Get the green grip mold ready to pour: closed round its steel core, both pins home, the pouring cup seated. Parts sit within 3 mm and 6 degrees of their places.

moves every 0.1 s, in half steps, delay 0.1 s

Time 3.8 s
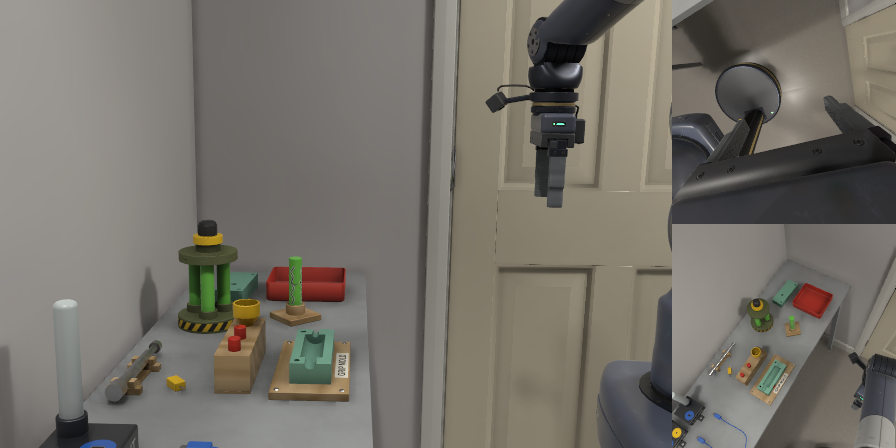C510 R580538510500600500511500599110e594443435

hold
B501497500
B503491500
B507481500
B511471500
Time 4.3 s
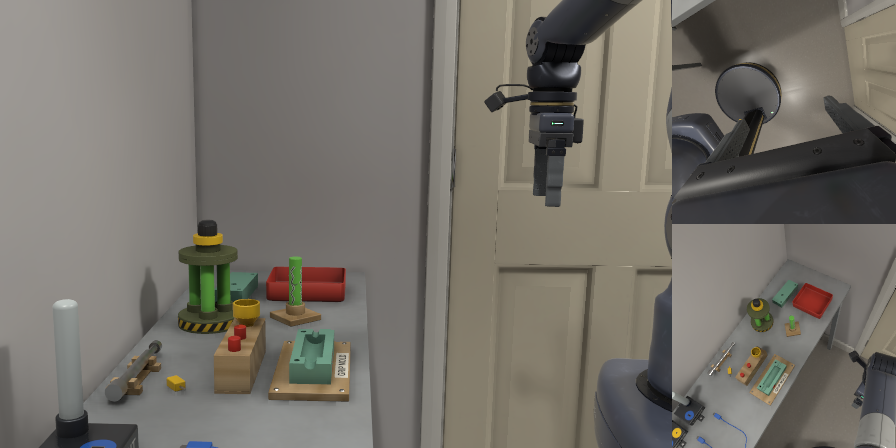C510 R579538513500600501511499599110e593443439

B514462500
B516456500
B519450501
B521445501
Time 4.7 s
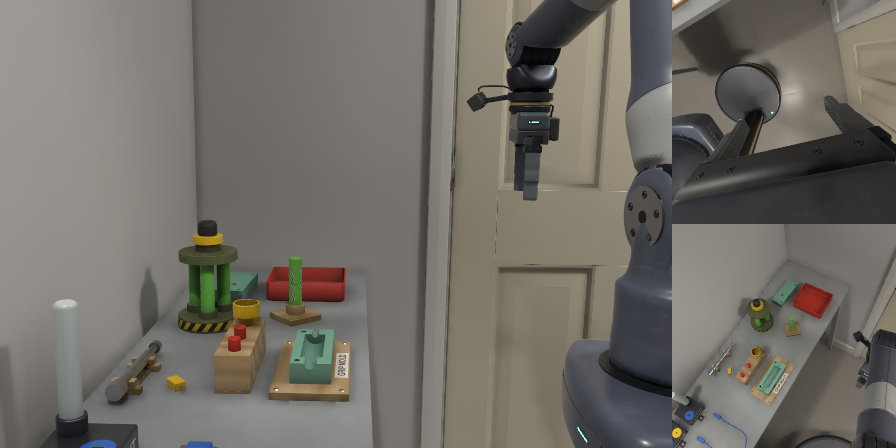C510 R574538533500600500511500599110e588443458

B522439500
B522438500
B524435501
B523438501
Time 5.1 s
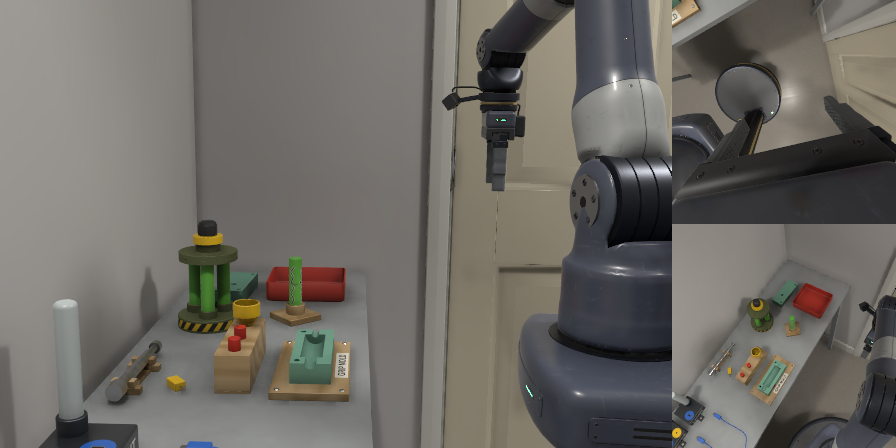C510 R567538561500600500511500599110e581443487

B522440500
B522442500
R500500500 B520447500
B517453500
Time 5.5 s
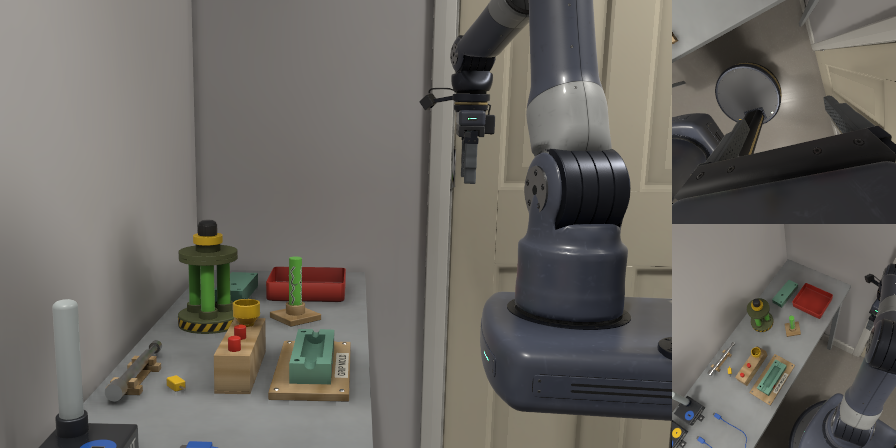C510 R561538588500600500511500599110e575443513

B514461500
B512468501
B509477501
B505486500
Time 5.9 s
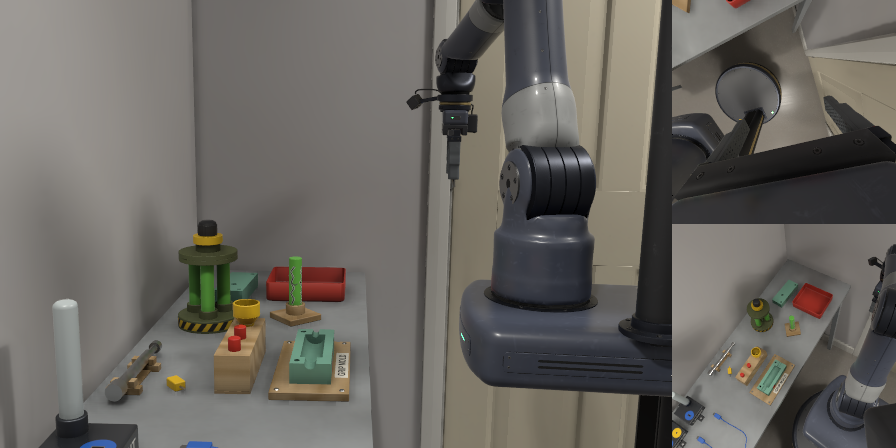C510 R557538603500600500511500599110e571443528

hold
hold
hold
hold
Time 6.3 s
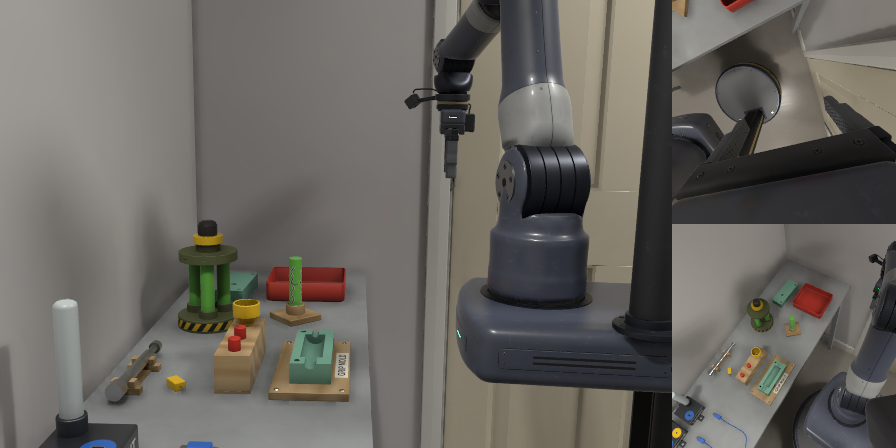C510 R557538603500600500511500599110e571443529

R478500478500508500460
R455502453500516500460
R435502435500522500460
R427504427500526500460
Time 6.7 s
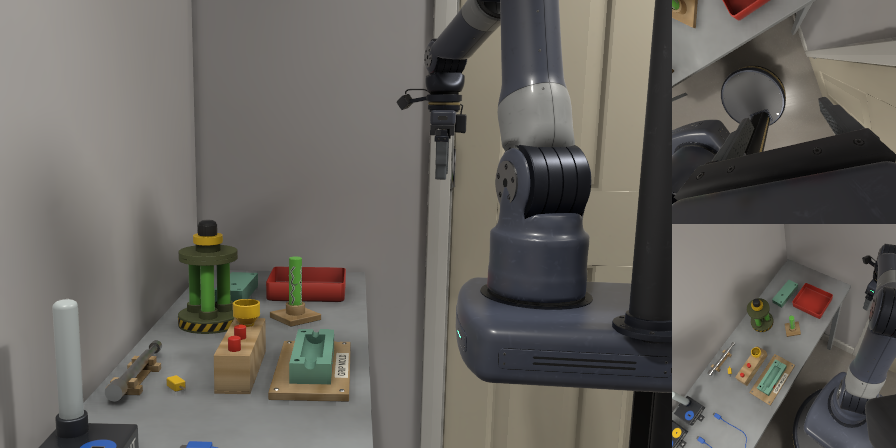C510 R548539595500600500521500598088e570442523

R424504421500528500460
R422504418500528500460
R422504420498528500468
R422504420498528502500
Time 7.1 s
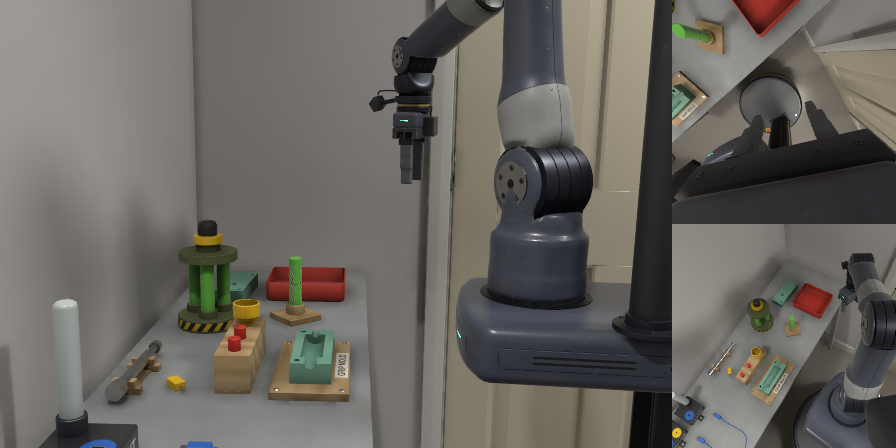C510 R533540580501600501539499592056e569441516

R422504420500528502500
R422504420500528500500
R420506420498530500500
R420508420498530502500
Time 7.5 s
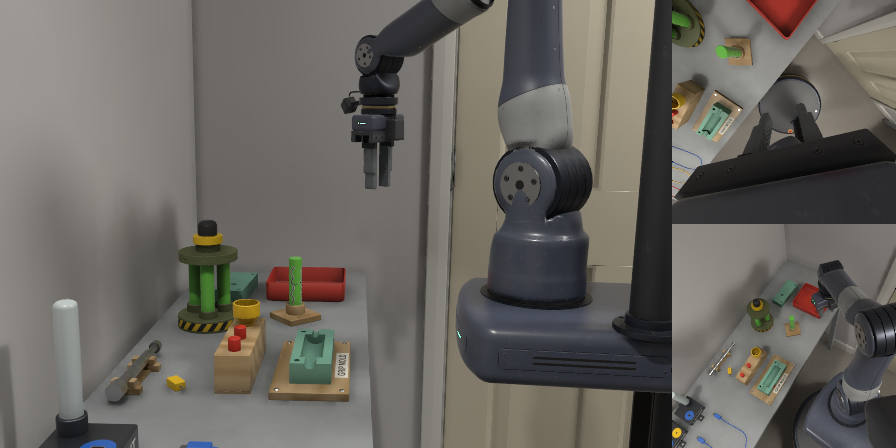C510 R516541563501600501558499581038e568440512

R423510423500528502500
R422514420500528502500
R422520420498528500500
R421522422498528500500
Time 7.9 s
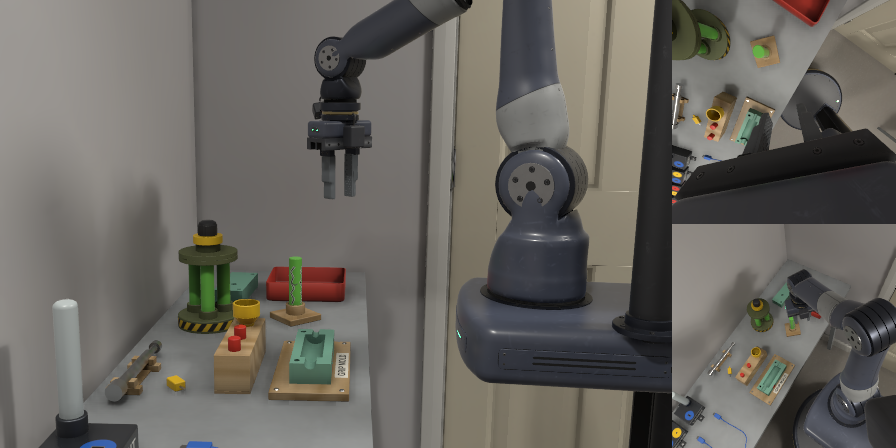C510 R499543546500600501574499567038e563441511

R423526425500526502500
R423530425500526502500
R423534425496528504500
R421536424494528508500
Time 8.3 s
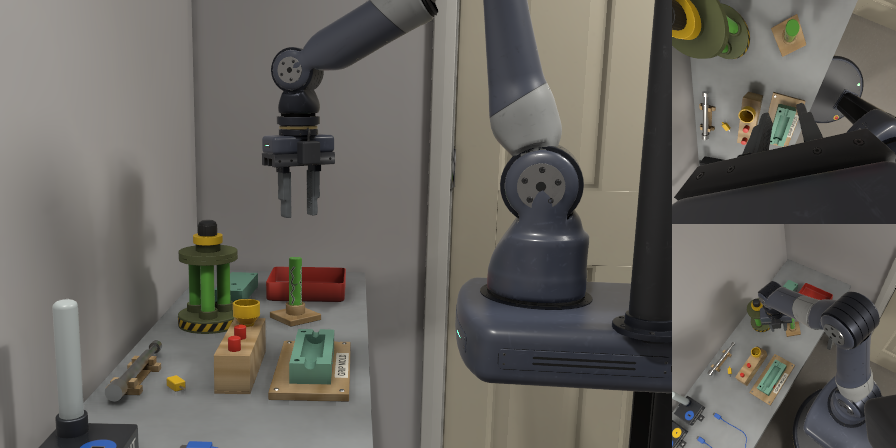C510 R480550527500600500588500548038e547444511

R423538427496526510500
R423540427496526512500
R423540427496526514500
R423538429496526514500
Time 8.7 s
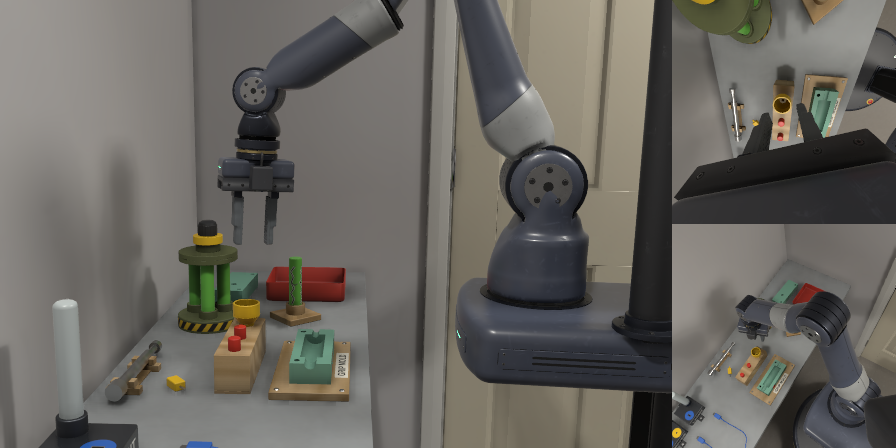C510 R463559511492600498595508530038e535449507

R421540426496526514500
R423540427496526514500
R421540426496528514500
R421540428498528514500
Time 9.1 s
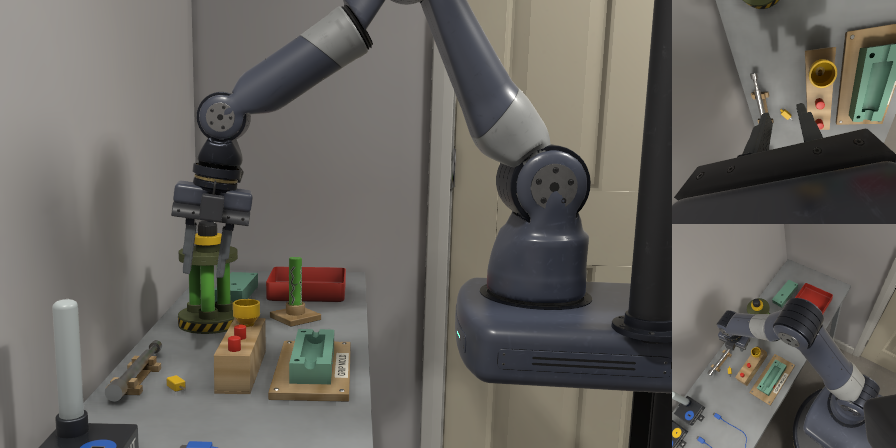C510 R446568495482598498598518509038e522457500

R427544433500526508500
R435548437500522504500
R457552459500514502500
R478550482500508502500
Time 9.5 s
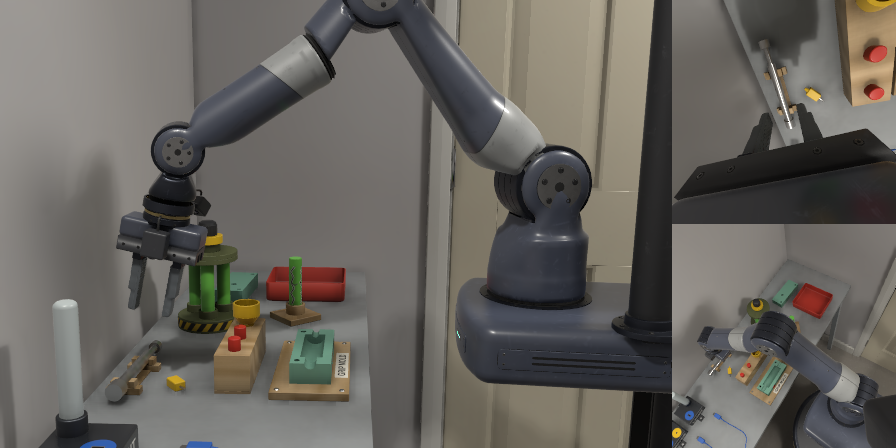C510 R433577482479598501598521495038e512466494

R494530496
hold
hold
hold
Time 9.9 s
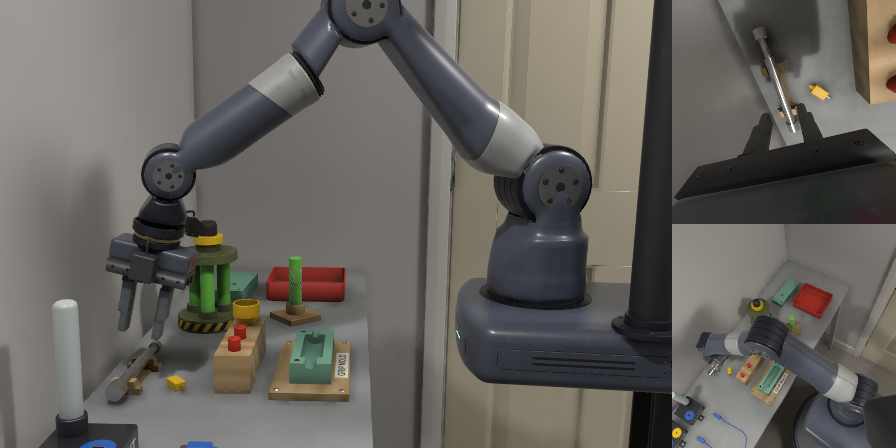C510 R431582481478598502597522492038e508471491

hold
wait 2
R504496504
hold
hold
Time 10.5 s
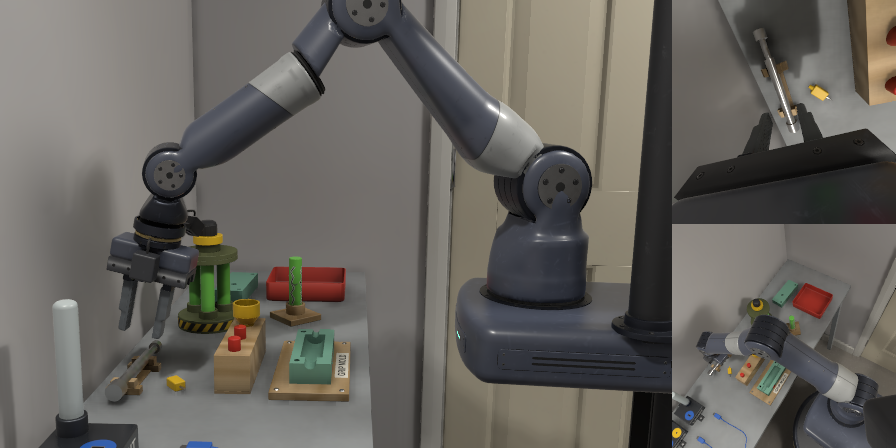C510 R431582481478598502597522492038e508471492

hold
R494520506500498500500
R488542514
R486554516500496500500
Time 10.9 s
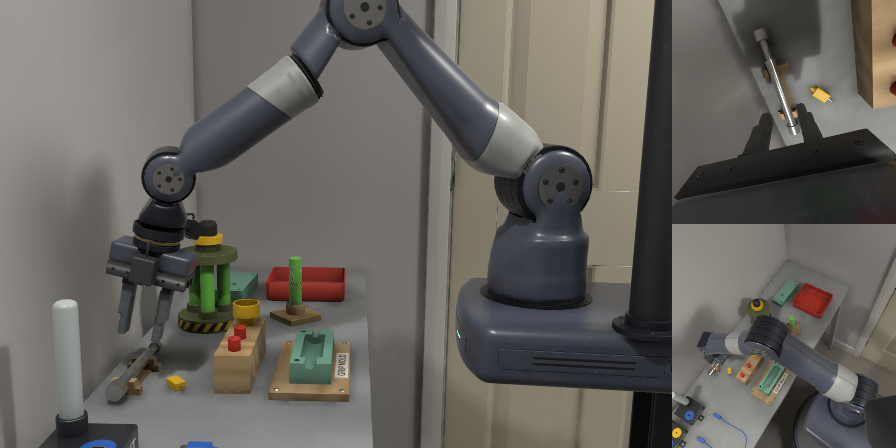C510 R430587483479598502597521493038e505474492

R486554514
R492546508
R500534504
R502518502
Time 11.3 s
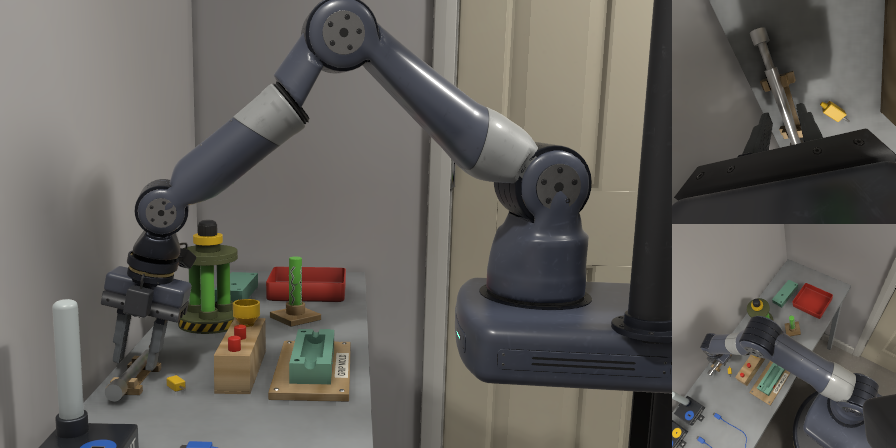C510 R427596484479598502598521495038e501480493

hold
hold
R502498500498500500462
hold
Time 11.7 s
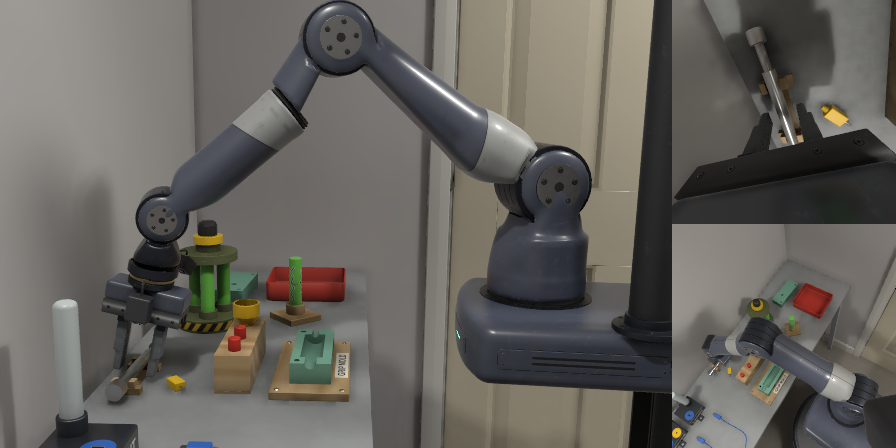C510 R427598484478598501598522495038e500481492

hold
hold
hold
hold
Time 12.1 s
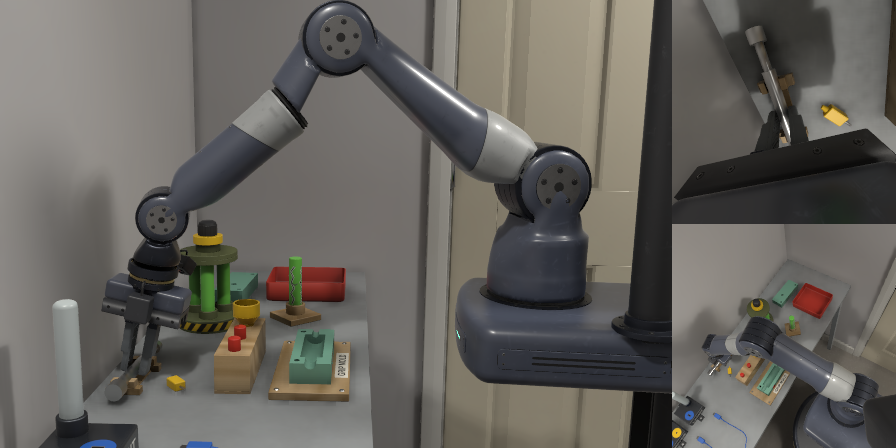C510 R427598484479598501598521495016e500481493

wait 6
R502480500
R504456500
R506422502
R514398504
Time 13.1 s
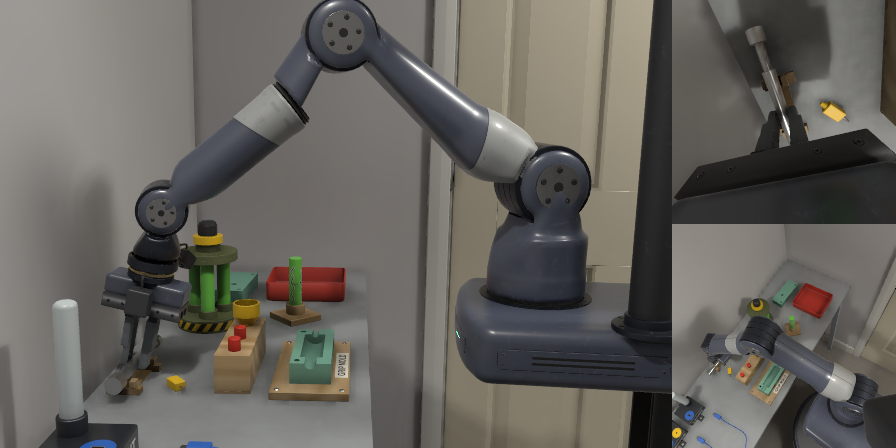C510 R428594484479598501598521495016e501479493

R532392507500498500500
R554398507
R576418511500498496500
R592436514500498492500
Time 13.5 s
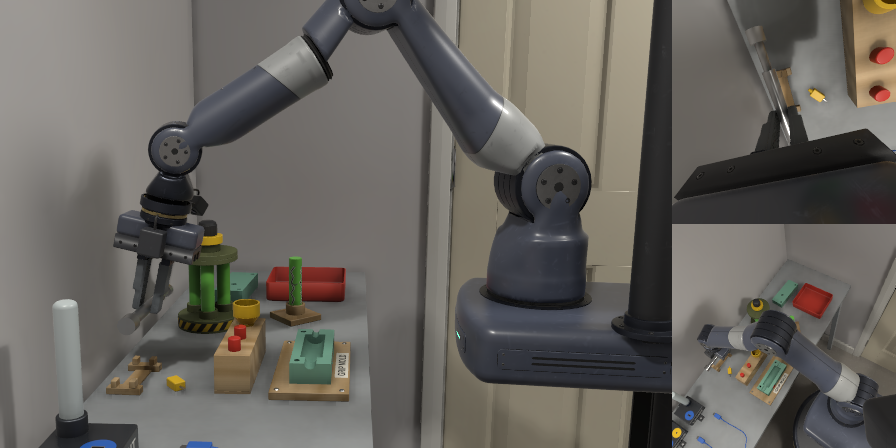C510 R436570485479598501598521496016e518461495

R602454514500500488500
R612468516500500484500
R614490516500498482500
R618506516498498480500
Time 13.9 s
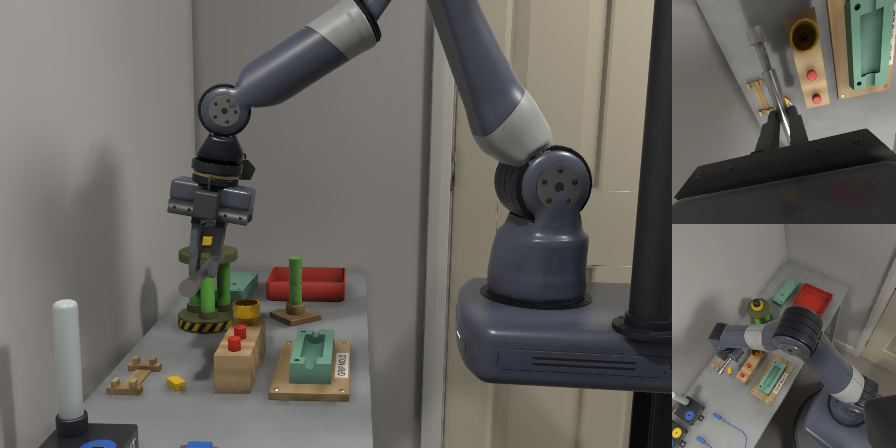C510 R459562488488599501599512497016e533451497

R616524516498498482500
R608538516500498486500
R598552514
R586560512500498496500
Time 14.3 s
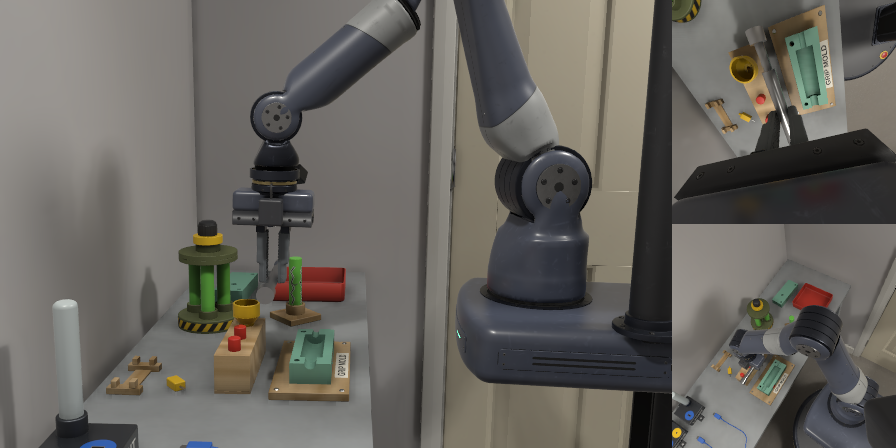C510 R480567491498600500600502498016e538448499

R556560507
R526552504
R508532502
hold
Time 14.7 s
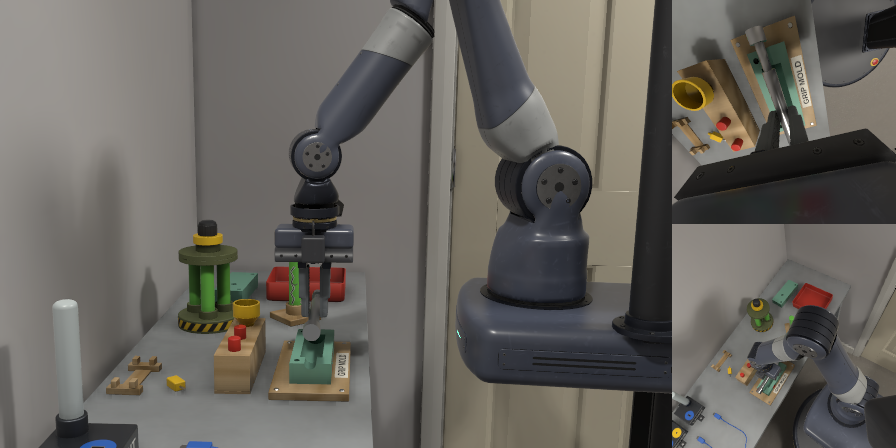C510 R493581492500600500600500499016e534450498

hold
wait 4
R500498500
hold
hold
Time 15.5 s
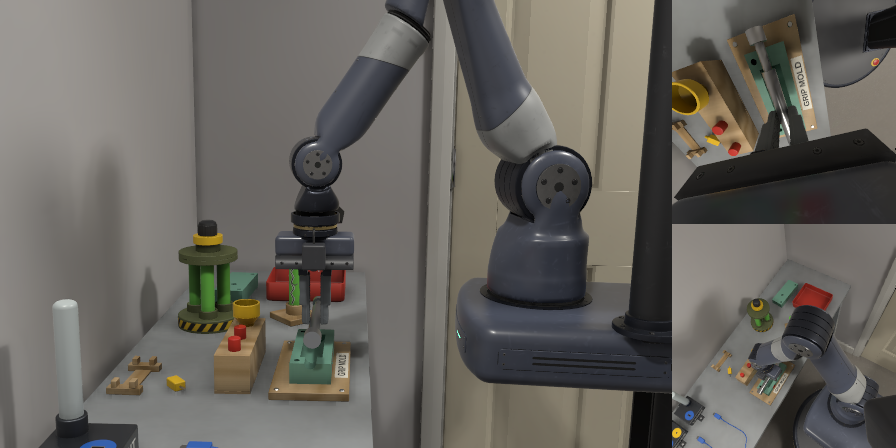C510 R492582492500600500600500499016e534450498

hold
R500510502
R498522502500502500500
R498528502
R498526500
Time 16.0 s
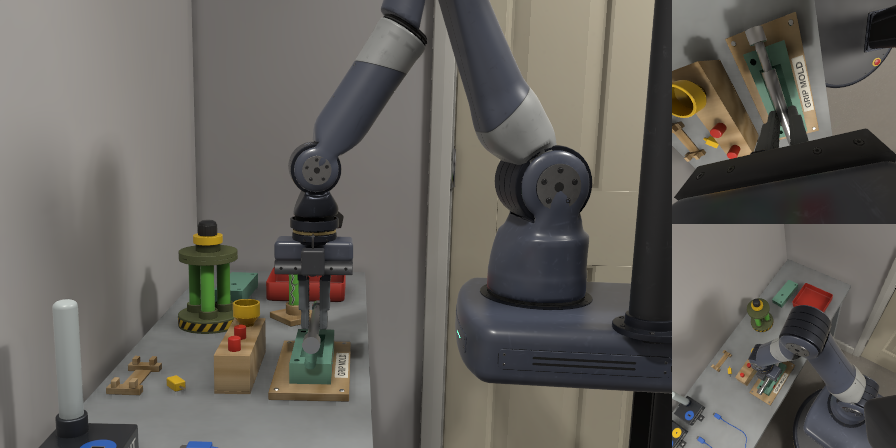C510 R492585492500600500600500498016e529452497

R500520500
R500516500
R502514502
R502512502
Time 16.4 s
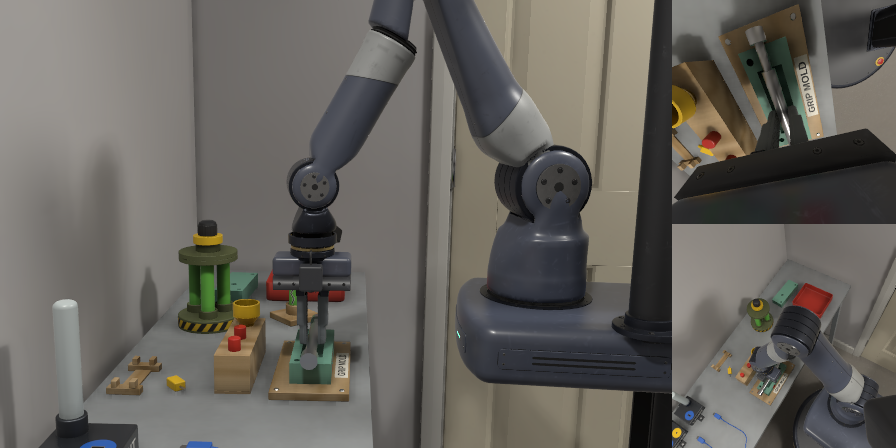C510 R491590492500600500600500498016e525455497

R502508500
hold
hold
R502502500500500500511
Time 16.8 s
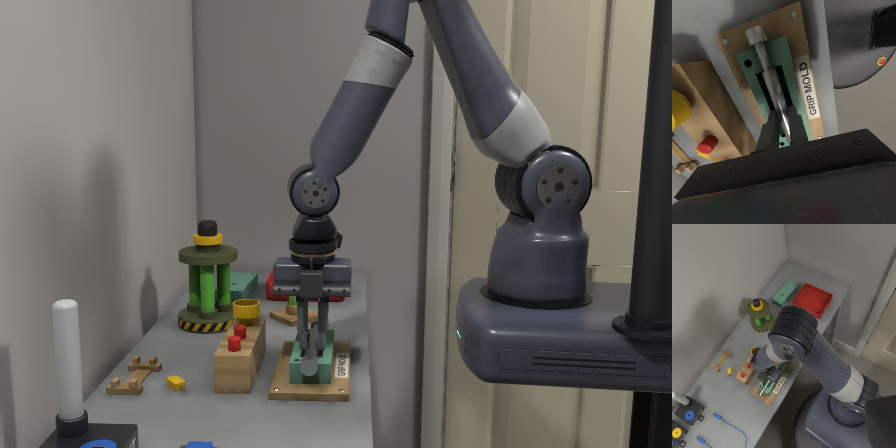C510 R491592492500600500600500498016e524456497

hold
hold
hold
hold
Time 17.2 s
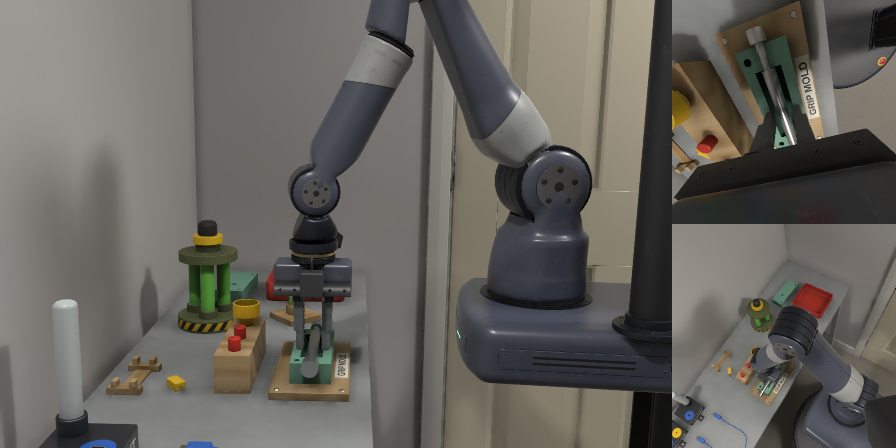C510 R491591492500600500600500498026e525455497

hold
R500486502
R500464504500500500540
R500434516500500500540
R499414532500500498540
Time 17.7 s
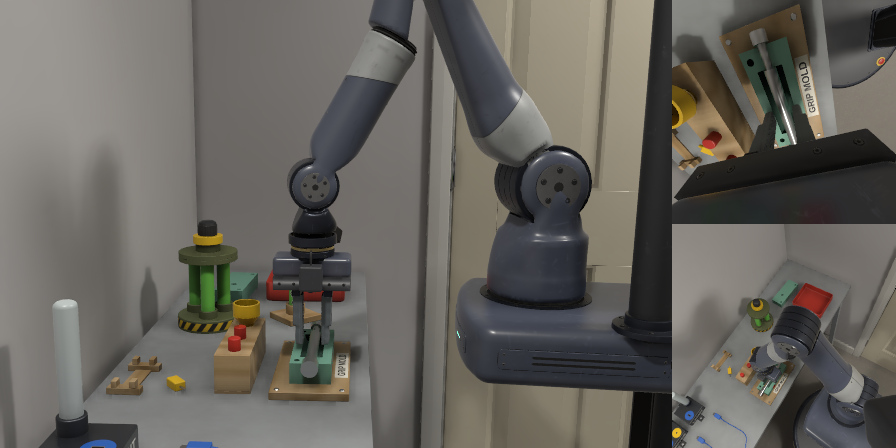C510 R491586493500600500600500498032e531451498

R495420562500502500540
R492444586500502500537
R490458602
R488464606500502500500
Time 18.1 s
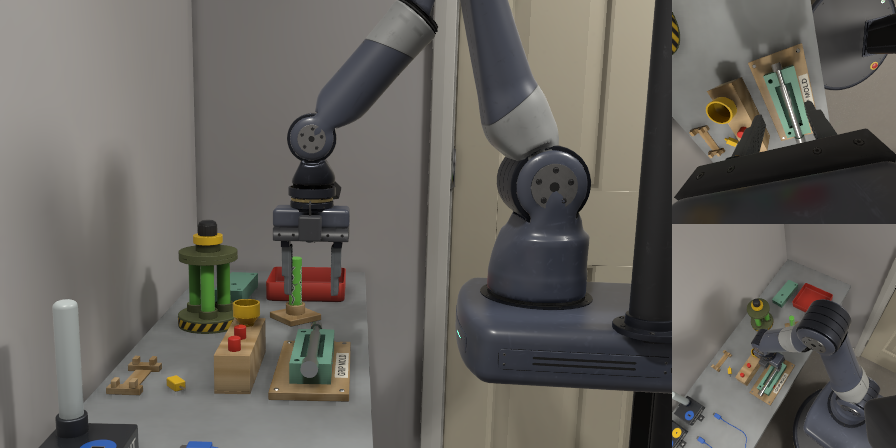C510 R490572504500600500600500497063e541446504

R488466608500502500500
R486470606
R482474606502502500500
R476478608
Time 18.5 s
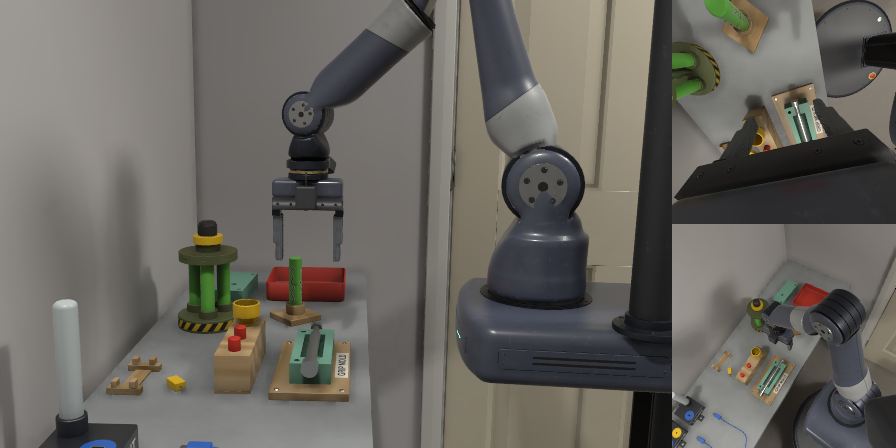C510 R488565527500600499600500496082e544446512

R468484603500502498500
R460490603
R454498601502502500500
R448502595
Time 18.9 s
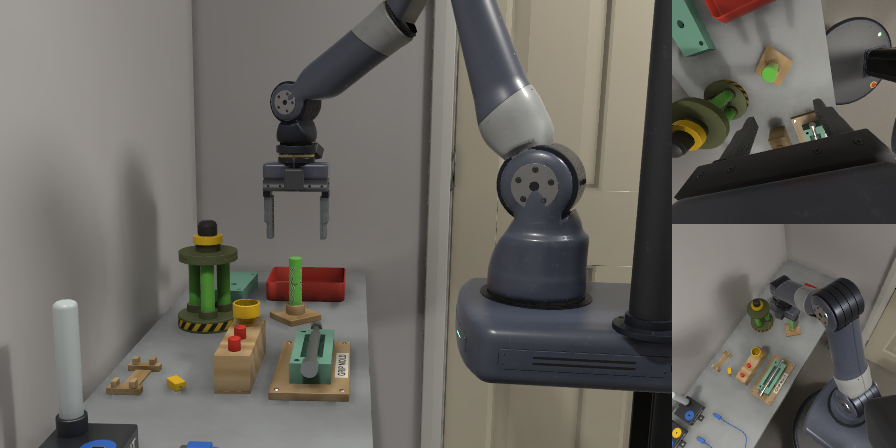C510 R481561550501600499600499494082e539449522

R440508593502502500500
R436514589
R434518585500502502500
R432520581500502502500
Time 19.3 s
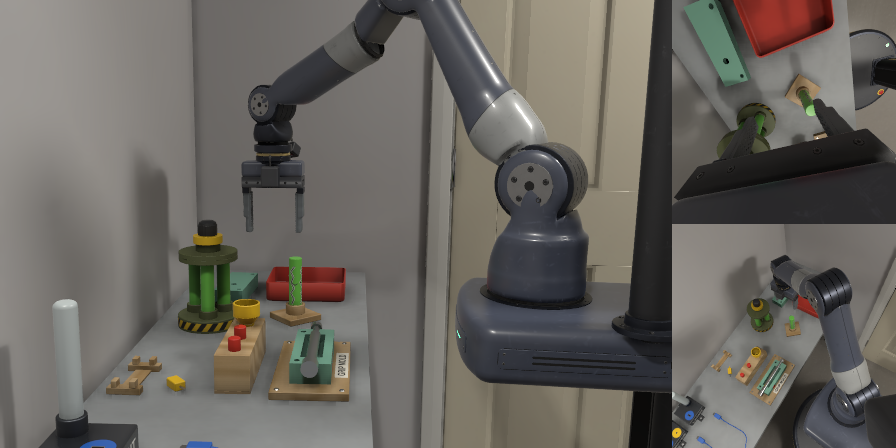C510 R467563573501600500600499493082e526462536

R430524583
R435534577502502500500
R445556565
R459572549
